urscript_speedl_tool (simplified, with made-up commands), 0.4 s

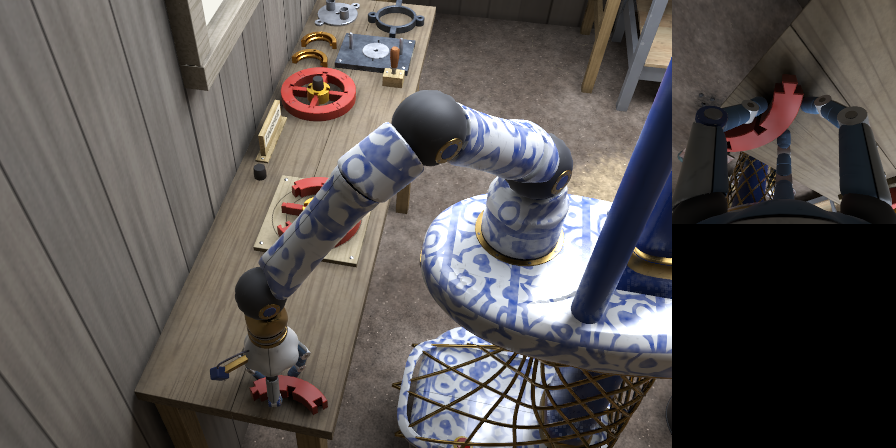R -122 1028 569, 0 100 0, -6 0 100, 44, tips 0 -30 146, 26 15 146, -26 15 147. Base. Camera 1047, -2 74 67, 100 2 0

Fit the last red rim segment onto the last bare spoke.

speedl(in_tool([0.000, 0.000, 0.001, 0.00, 0.00, 0.00]), a=5)
rq_move(192)
set_thumb([0.000, 0.009, 0.000])
set_index([-0.011, -0.006, 0.001])
set_middle([0.013, -0.005, 0.000])
set_base([0.000, 0.000, 0.000])
